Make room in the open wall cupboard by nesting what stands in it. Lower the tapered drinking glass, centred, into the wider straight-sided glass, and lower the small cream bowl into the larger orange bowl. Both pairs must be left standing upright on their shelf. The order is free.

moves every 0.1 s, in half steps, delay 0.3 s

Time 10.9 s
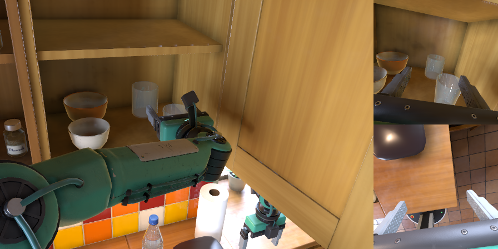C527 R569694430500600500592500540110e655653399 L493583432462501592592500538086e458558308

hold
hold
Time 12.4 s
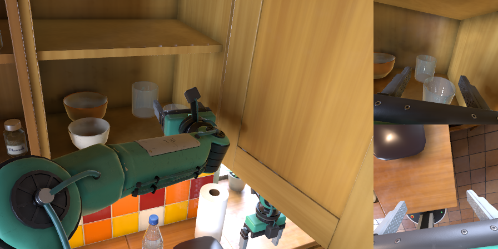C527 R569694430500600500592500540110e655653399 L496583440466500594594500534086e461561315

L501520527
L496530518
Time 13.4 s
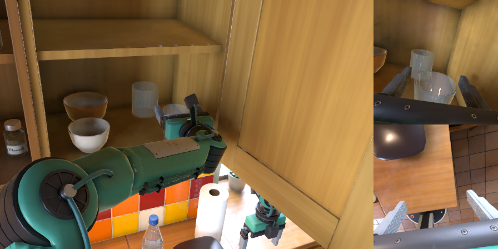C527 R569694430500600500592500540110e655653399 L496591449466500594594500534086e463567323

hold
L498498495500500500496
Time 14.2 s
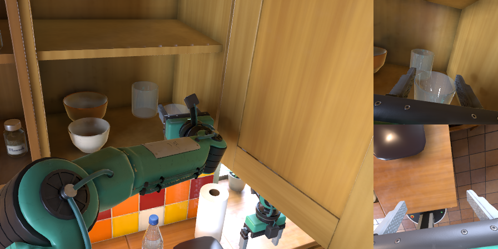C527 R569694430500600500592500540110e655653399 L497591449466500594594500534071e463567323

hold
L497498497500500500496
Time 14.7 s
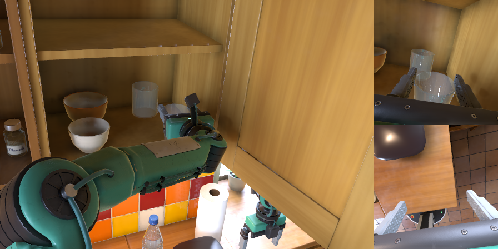C527 R569694430500600500592500540110e655653399 L497591450466500594594500534068e463567323

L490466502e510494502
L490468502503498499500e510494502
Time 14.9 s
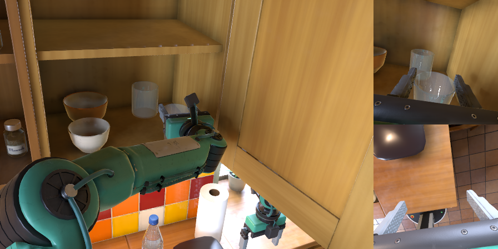C527 R569694430500600500592500540110e655653399 L497591450466500594594500534068e463567323

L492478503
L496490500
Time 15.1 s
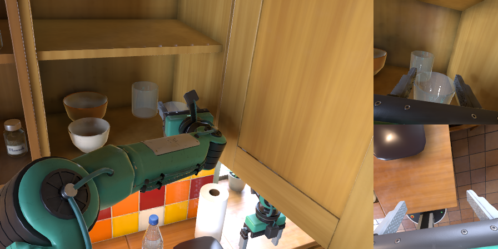C527 R569694430500600500592500540110e655653399 L496588450465500594594500535068e463567323

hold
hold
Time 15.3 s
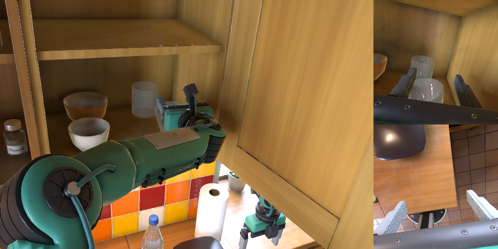C527 R569694430500600500592500540110e655653399 L495585451465499594594500535069e464565322

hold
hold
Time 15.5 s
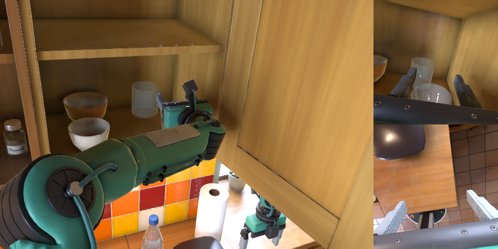C527 R569694430500600500592500540110e655653399 L495584452464499593593499536069e465565322

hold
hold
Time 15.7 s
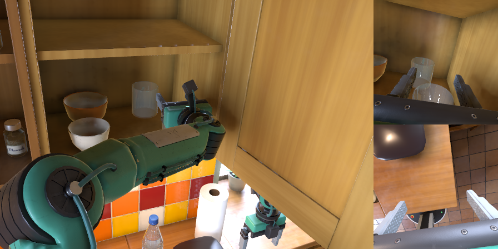C527 R569694430500600500592500540110e655653399 L495584452465499593593499535069e465565322

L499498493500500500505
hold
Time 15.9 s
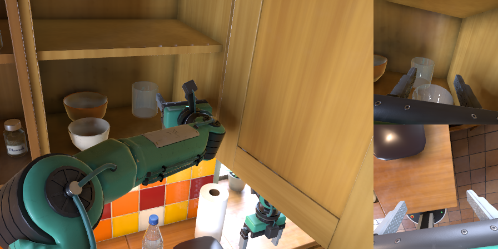C527 R569694430500600500592500540110e655653399 L495584452465499593593499535068e465565322

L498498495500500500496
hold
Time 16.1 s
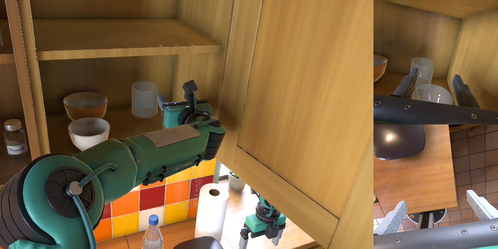C527 R569694430500600500592500540110e655653399 L495584452465499593593499535063e465565322

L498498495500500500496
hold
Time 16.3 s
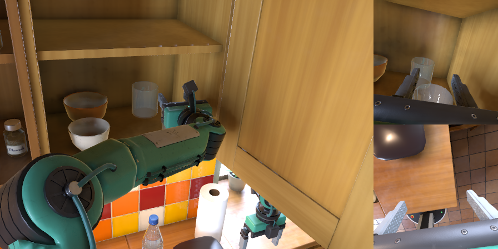C527 R569694430500600500592500540110e655653399 L495584451465499594594499535055e465565322

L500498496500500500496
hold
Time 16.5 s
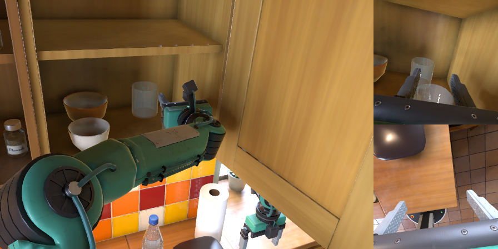C527 R569694430500600500592500540110e655653399 L495584451465499593594499535055e465565322

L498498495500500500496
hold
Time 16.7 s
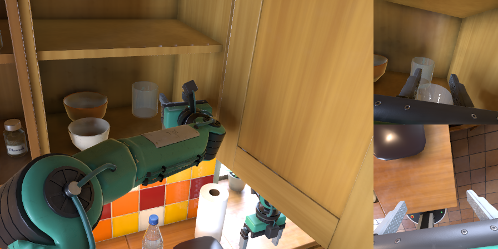C527 R569694430500600500592500540110e655653399 L495584451465499594594500535051e464565322

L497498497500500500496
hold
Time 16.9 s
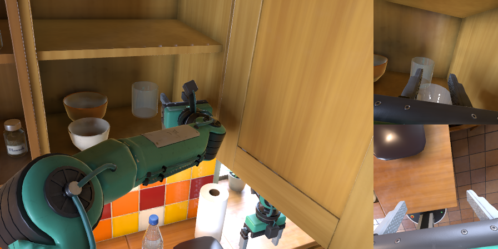C527 R569694430500600500592500540110e655653399 L495584451465499594594500535047e465565322

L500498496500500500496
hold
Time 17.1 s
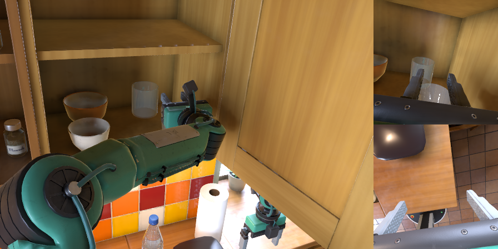C527 R569694430500600500592500540110e655653399 L495584451465500594594500535043e464565322

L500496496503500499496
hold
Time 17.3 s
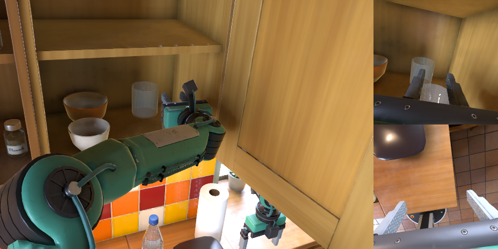C527 R569694430500600500592500540110e655653399 L495584451465500594594500535039e465565322

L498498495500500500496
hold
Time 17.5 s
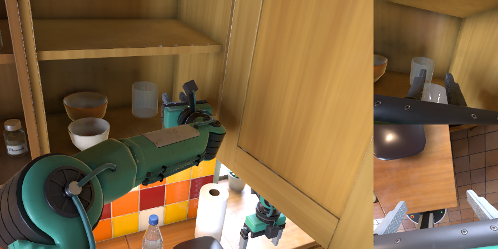C527 R569694430500600500592500540110e655653399 L495584451465500594594500535035e465565322

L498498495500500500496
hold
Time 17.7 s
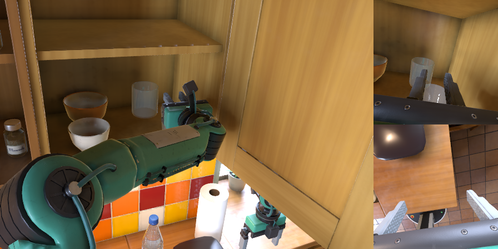C527 R569694430500600500592500540110e655653399 L495584451465499593594499535031e465565322

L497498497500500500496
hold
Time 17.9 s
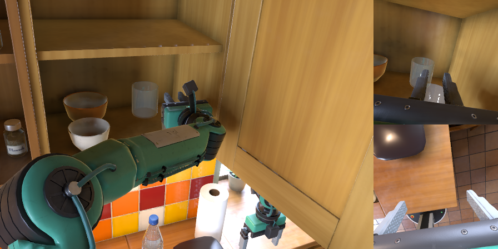C527 R569694430500600500592500540110e655653399 L495584451465499593593499535027e465565322

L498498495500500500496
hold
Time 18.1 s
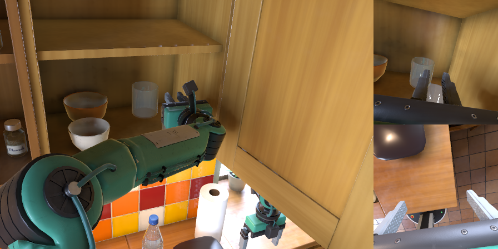C527 R569694430500600500592500540110e655653399 L495584451465499594594499535023e464565322

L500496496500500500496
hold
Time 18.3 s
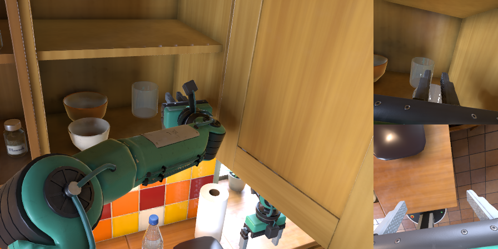C527 R569694430500600500592500540110e655653399 L495584451465499594594500535019e464565322

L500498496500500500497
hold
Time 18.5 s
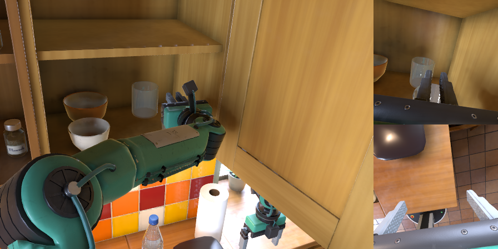C527 R569694430500600500592500540110e655653399 L495584451465499594594500535015e464565322

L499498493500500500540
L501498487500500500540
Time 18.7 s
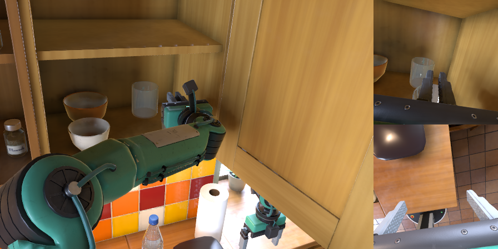C527 R569694430500600500592500540110e655653399 L495584451465499594594500535011e465565322

L506500481500502500540
L513502471500502500540
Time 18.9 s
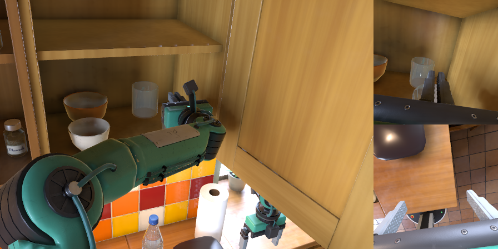C527 R569694430500600500592500540110e655653399 L495584451465500594594500535006e465565322

L515504465500502500540
L511506470
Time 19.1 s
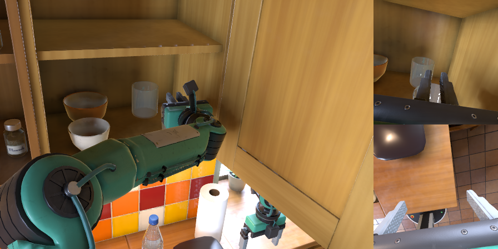C527 R569694430500600500592500540110e655653399 L495584451465500594594500535027e464565322

L506506481
L502502490
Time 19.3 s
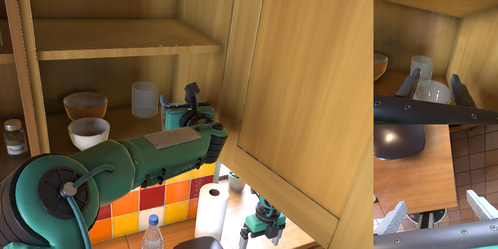C527 R569694430500600500592500540110e655653399 L496584448465500594594500535066e464564320

hold
hold
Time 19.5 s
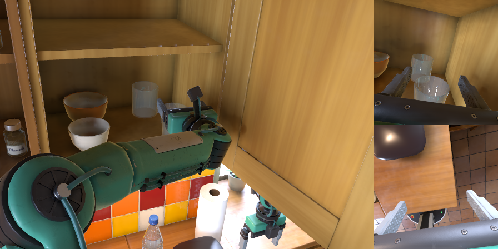C527 R569694430500600500592500540110e655653399 L498585445466500594594500534085e463563319

L498498495
L497496497
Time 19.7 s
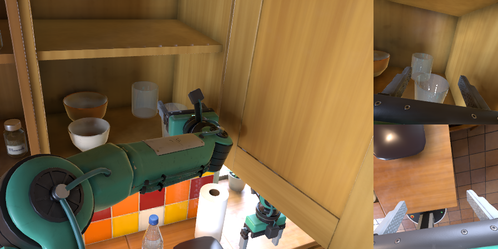C527 R569694430500600500592500540110e655653399 L498586444466500594594500534085e463563319

L493490501
L489488510
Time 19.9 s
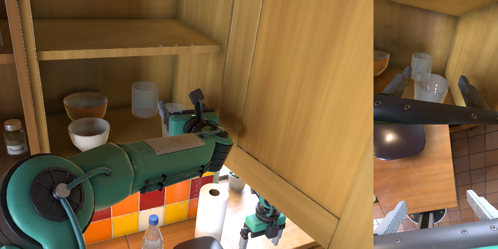C527 R569694430500600500592500540110e655653399 L499586444466500594594500534085e463563319

L487490516
L488500519
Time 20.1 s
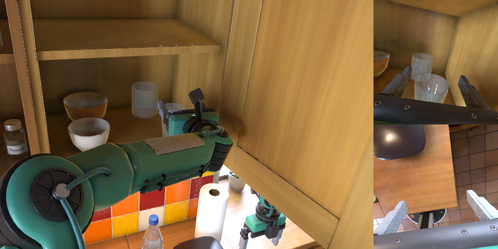C527 R569694430500600500592500540110e655653399 L498585445466500594594500534085e463563319

L491518516
L493530510e503518519
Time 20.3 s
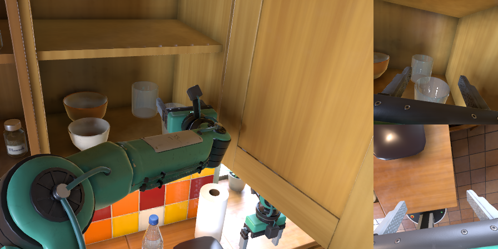C527 R569694430500600500592500540110e655653399 L497584446466500594594500534085e463563319

L493528506
L497518501
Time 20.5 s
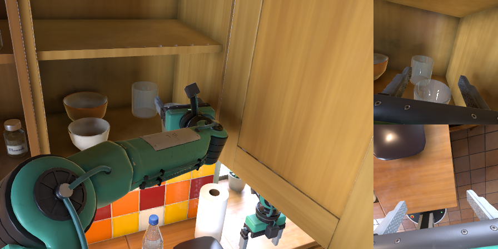C527 R569694430500600500592500540110e655653399 L496585449466500594594500534085e463564320

L497508497
hold
